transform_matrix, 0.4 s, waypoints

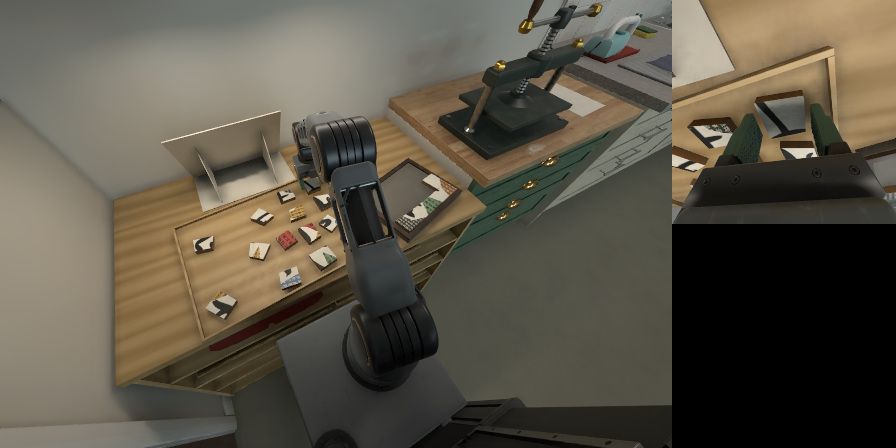R 613 -86 36, 0 0 -100, -8 -100 0, 61. Base. Head -27 54. Camera 6 133 666, 52 -27 -81, -46 -89 0
matrix: 0.997 -0.078 0.000 0.613 -0.078 -0.997 0.004 -0.086 -0.001 -0.003 -1.000 0.036; gripper: 0.061
base: 0.000 0.000 0.000
head: -0.476 0.943

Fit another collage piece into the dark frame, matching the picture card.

matrix: 0.997 -0.078 0.001 0.613 -0.078 -0.997 0.003 -0.085 0.001 -0.003 -1.000 0.026; gripper: 0.050
